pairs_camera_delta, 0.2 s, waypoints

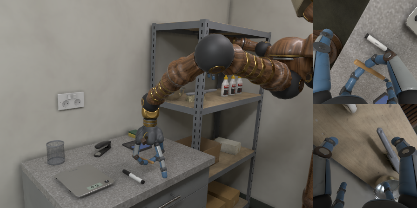R 323 -203 1798, -3 98 21, -72 12 -69, 195, tips 0 -110 179, 109 0 179, 0 109 179, -109 0 179. L -35 267 1093, -4 98 20, -83 8 -55, 9, tips 0 14 161, 122 0 174, 0 -14 161, -124 0 172. Camera 1417, 3 -98 -21

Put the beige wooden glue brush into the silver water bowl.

R: position x=+0 y=+0 z=+0 rotation rx=+0.0 ry=-0.1 rz=+0.1 | L: position x=+0 y=-8 z=-1 rotation rx=+0.0 ry=+0.1 rz=-0.2 grip=-9 thumb thumb_x=+0 thumb_y=-5 thumb_z=-4 index index_x=-4 index_y=+0 index_z=+1 middle middle_x=+0 middle_y=+9 middle_z=-6 ring ring_x=+4 ring_y=+0 ring_z=+3
